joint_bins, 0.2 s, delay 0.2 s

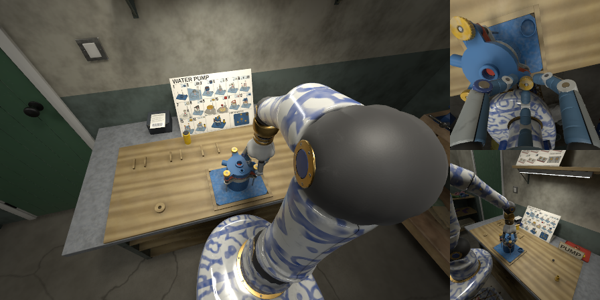R joints 25 -5 10 131 1 53 120, 342 -75 168, 1 -1 -100, -71 -70 0, 28, tips 0 -22 147, 21 12 147, -17 11 146. Torso joints 525. Base. Camera 14 131 704, 62 -17 -77, -26 -97 0

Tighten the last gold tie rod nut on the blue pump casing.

123 128 121 128 129 128 35 54 128 128 128 128 128 129 128 128 128 128 128 128 128
